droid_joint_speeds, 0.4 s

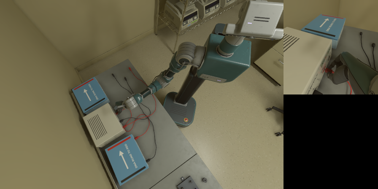R joints 0 14 32 102 -16 -87 107, 398 -527 49, 53 -13 -84, -57 -78 -24, 1, tips 13 36 123, 16 59 125, 7 45 63, -10 43 56, -22 42 51. Torso joints 769. Base. Camera 584 -217 1077, -35 -16 -92, -31 95 -5

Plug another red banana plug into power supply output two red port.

[0.03, -0.01, 0.43, -0.05, 0.76, 0.03, -0.15, 1.00, -0.006, -0.001, 0.000, 0.000, 0.000, 0.000, 0.000, 0.000, 0.000, 0.000, 0.000, 0.000, 0.000, 0.000, 0.000, 0.000, 0.000, 0.000, -0.002]
